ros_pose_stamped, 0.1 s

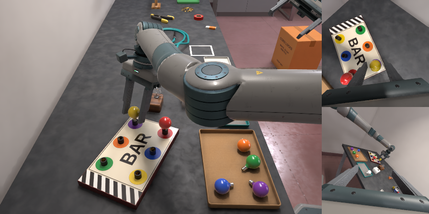R 603 -106 253, 0 97 -26, 91 11 41, 128. L 706 517 66, -6 33 -94, 98 21 1, 62. Camera 151 827 603, 62 -47 -63, -61 -79 -1
right_pose: {position: {x: 0.6030, y: -0.1064, z: 0.2533}, orientation: {x: -0.428, y: -0.667, z: -0.514, w: 0.328}}
right_gripper: {position: 0.1280}
left_pose: {position: {x: 0.7058, y: 0.5169, z: 0.0655}, orientation: {x: -0.620, y: -0.766, z: -0.110, w: 0.131}}
left_gripper: {position: 0.0615}

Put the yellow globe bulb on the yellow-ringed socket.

right_pose: {position: {x: 0.6030, y: -0.1062, z: 0.2534}, orientation: {x: -0.428, y: -0.667, z: -0.514, w: 0.327}}
left_pose: {position: {x: 0.7071, y: 0.5170, z: 0.0660}, orientation: {x: -0.800, y: -0.565, z: -0.165, w: 0.117}}
